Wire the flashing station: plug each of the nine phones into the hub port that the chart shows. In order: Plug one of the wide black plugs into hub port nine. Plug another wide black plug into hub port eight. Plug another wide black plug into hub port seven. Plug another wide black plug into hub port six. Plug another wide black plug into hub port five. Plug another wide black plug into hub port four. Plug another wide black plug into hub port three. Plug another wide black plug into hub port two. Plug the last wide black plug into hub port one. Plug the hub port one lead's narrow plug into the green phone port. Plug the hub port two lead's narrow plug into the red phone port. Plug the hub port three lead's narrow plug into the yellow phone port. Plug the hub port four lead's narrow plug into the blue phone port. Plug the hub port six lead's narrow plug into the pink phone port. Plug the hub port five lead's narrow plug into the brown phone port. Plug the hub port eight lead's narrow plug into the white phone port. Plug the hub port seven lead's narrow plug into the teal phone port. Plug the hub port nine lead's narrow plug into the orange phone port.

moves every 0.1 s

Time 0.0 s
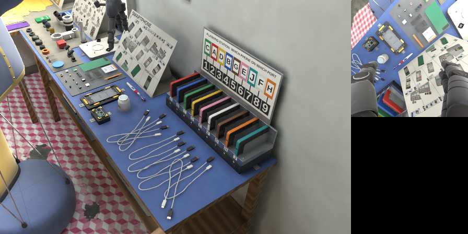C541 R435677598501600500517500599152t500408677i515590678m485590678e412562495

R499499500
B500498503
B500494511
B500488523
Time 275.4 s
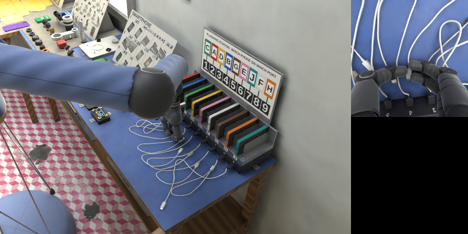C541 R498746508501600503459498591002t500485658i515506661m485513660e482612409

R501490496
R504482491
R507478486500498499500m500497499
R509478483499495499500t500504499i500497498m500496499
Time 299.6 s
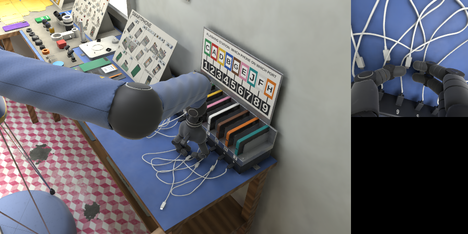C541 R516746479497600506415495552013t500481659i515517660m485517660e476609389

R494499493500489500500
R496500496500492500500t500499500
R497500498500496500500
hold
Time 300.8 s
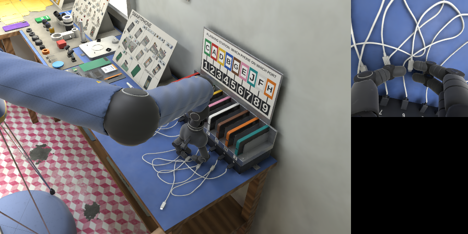C541 R516746476494600507420491559013t500481659i515517660m485517660e474610385

R493499494t500500501
R493499495500499500500
R495499497
hold
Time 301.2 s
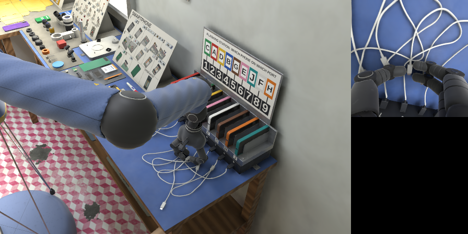C541 R514746474495600507419491558013t500481659i515517660m485517660e473610383

hold
hold
hold
R496499500498497499500
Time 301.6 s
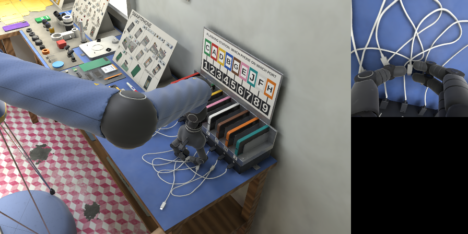C541 R514746474495600507419492558013t500482659i515517660m485517660e473610383

R494499500496494497500
R494499499496492496500
R494499496497491496500
R495499495498490496500
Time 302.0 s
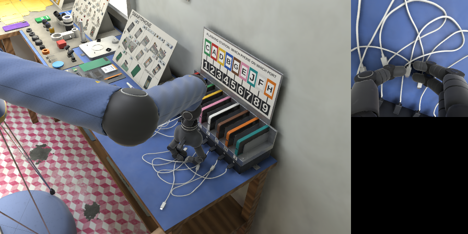C541 R512746473500600502412499548013t500481659i515517660m485517660e473609384

R497499495498491496500
R498499497499495498500t500499500
R498498499
R499498500500500500500e501497502
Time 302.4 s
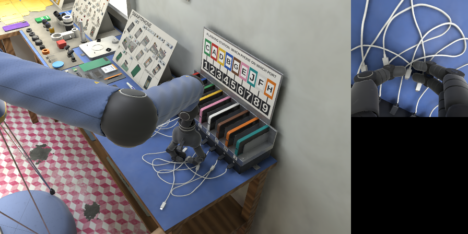C541 R512746472502600500409502542013t500481659i515517660m485517660e473609383

Re501499502
hold
R498499500t500501500
Rt500503500i500497500m500497500
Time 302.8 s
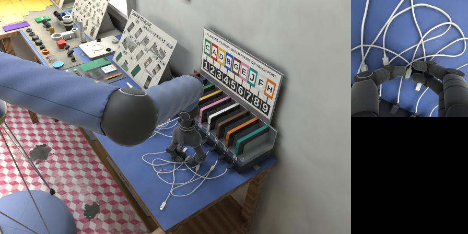C541 R512746472502600500409502542013t500481659i515517660m485517660e473608384

Rt500505500i500495500m500495500
R499499501t500505500i500495500m500495500
Rt500504500i500495500m500495500
Rt500501500i500495500m500495500
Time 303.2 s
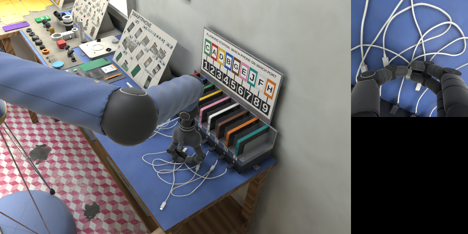C541 R512746472502600500409502542004t500485659i515512661m485513661e473608384

Rt500499500i500494500m500500499
Ri500494499m500500499
Ri500494499
Ri500494499
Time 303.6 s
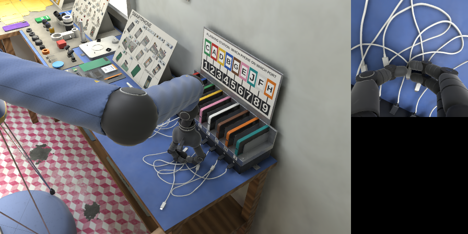C541 R512746472502600500409502542003t500484659i515508661m485512660e473608384

Rt500503498i500498498m500498499
Rt500504498i500497498m500497499
hold
hold
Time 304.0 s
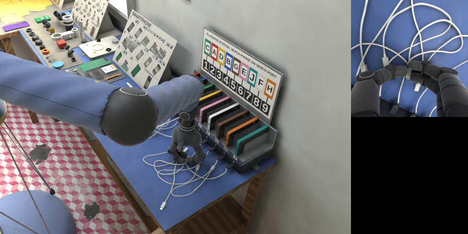C541 R512746472502600500409502542002t500485658i515507661m485512660e473608384

hold
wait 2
R499498500
hold
hold
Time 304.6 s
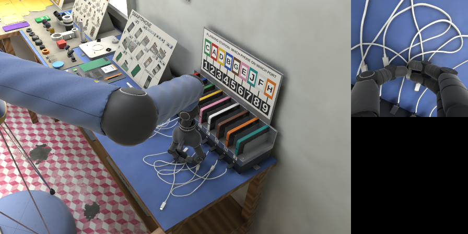C541 R512746472502600501409502542002t500485658i515507661m485512660e473608384

hold
R500490504
R502483509
R502480514500501500500t500504498i500497498m500497498
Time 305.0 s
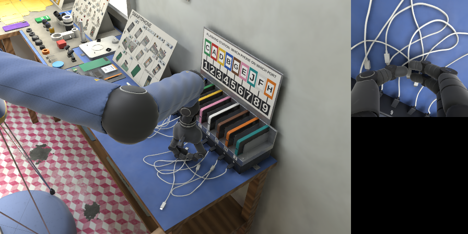C541 R513742474502600501409502542002t500485658i515507661m485512660e473607384

R501482516500504500500m500496498
R500484516501508500500t500505498i500496498
R498487514502512500500m500495498e502496505
R496489513502513500500t500506497i500496497
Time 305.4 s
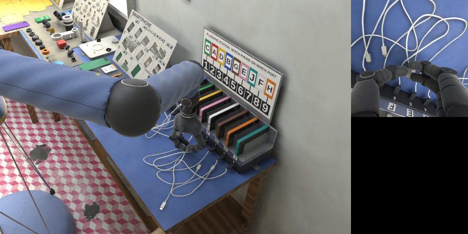C541 R513736481502600502416501554001t500485659i515507661m485513661e475605387

R496489512501512500500i500495497m500494497
R497492508t500507497m500493497
Rt500507496m500493496
Rt500508496i500494496m500492496
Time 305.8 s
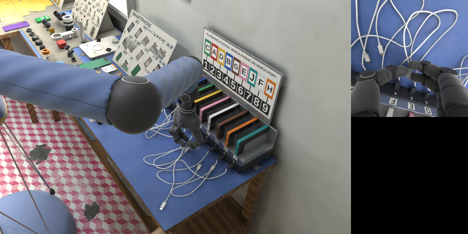C541 R512734483502600503420500560001t500486659i515507660m485513661e475604388

R499499499501500500500
Rt500509495i500493496
Rm500491495
R499497502500501500500
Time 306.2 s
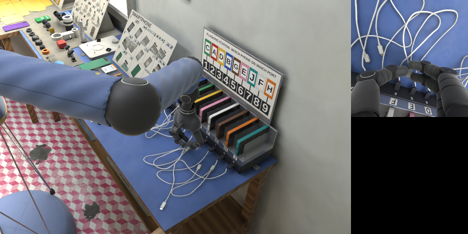C541 R512734483502600504420500561001t500486659i515506660m485513661e475605388

R499489508502505501500
R500479516505509501500
R500471521507512501500
R500469523508514501500
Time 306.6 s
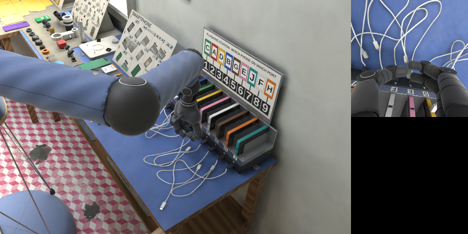C541 R512726490502599511430494571001t500486659i515506660m485513661e474604387

R502469524508515501500
R503472524508515502500e499496498
R507485521505510501500e503497506
R511497517503504500500e505499511
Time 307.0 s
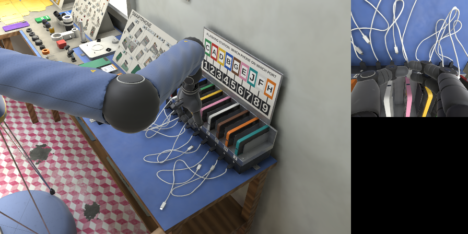C541 R515717500503598519443486581001t500486659i515506660m485513661e474602386

R508503509e504503510
R503500503e501502502
Re500502500
hold
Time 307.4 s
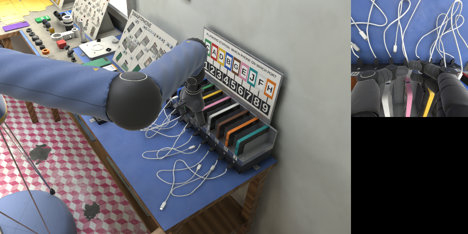C541 R517718501503598520443485581001t500486659i515506660m485513661e475602388

R498498500
hold
hold
R501498502501500498500
R505498503503500495500
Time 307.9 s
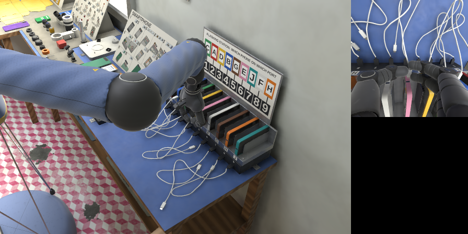C541 R518718502504598521443485581001t500486659i515506660m485513661e475602388

R506499504504501495500
R504500503
R503501503501500499500
R504502504
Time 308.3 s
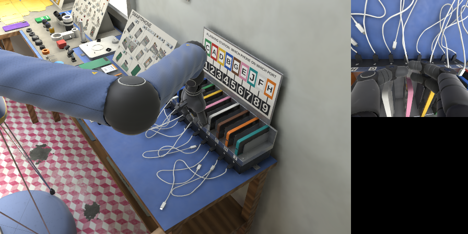C541 R520719503508597524443485581001t500486659i515506660m485513661e474603387

R503501503
hold
R499499501500500499500
R499499501
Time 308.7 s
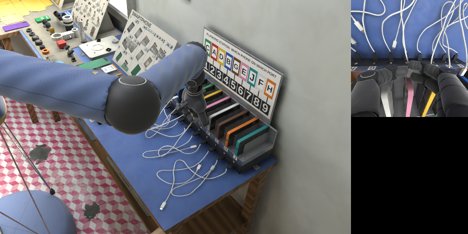C541 R521720504508597524443485580001t500486659i515506660m485513661e475603387

hold
Rt500512493i500491494m500488494
R500498501t500513492i500490494m500487493
R501498501t500514492
R502498502
hold
Ri500490493m500486492
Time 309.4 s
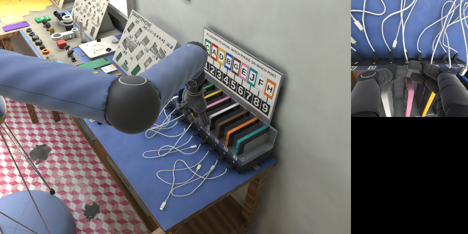C541 R521720504508597524442485580000t500487659i515505660m485513661e475604388

R501498502
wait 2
Rt500515491i500489493m500485492
R502498503
R503498503
R503498504
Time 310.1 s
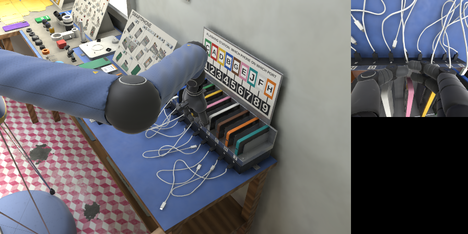C541 R521720504508597524443485580000t500487659i515505660m485513662e475604388

R503498504
R503498504
R503498504
R503498504
